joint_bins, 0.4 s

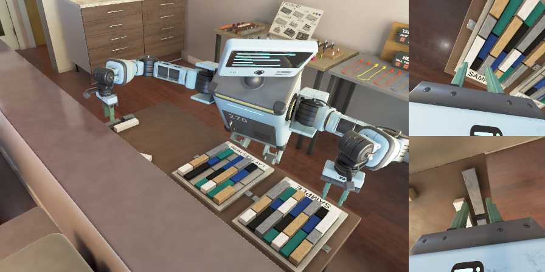R joints 138 91 -91 97 -89 101 -157, 413 -585 60, -1 -1 -100, -29 -96 1, 40. L joints 139 72 -82 101 99 -109 32, 475 433 141, 0 -1 -100, 0 -100 1, 40. Torso joints 269. Base. Camera 1289 376 842, -73 -37 -58, -49 87 6

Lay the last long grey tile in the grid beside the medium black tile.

117 123 122 120 127 110 124 86 128 128 128 128 128 128 128 93 128 128 128 128
